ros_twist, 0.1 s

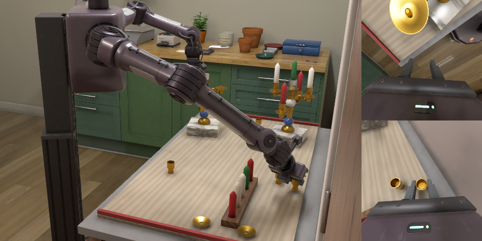R 691 -330 55, 55 45 -70, 63 -78 0, 28. L 480 443 141, 2 -4 -100, -95 -32 0, 44. Base. Camera 101 -1523 729, 15 93 -34, 99 -16 1

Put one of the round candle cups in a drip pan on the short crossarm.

right_twist: {linear: {x: -0.015, y: 0.085, z: 0.131}, angular: {x: 0.00, y: 0.00, z: 0.09}}
right_gripper: {position: 0.019}
left_twist: {linear: {x: -0.099, y: -0.072, z: 0.097}, angular: {x: 0.00, y: 0.00, z: 0.00}}
left_gripper: {position: 0.044}
cmd_vel: {linear: {x: 0.000, y: 0.000}, angular: {z: 0.00}}
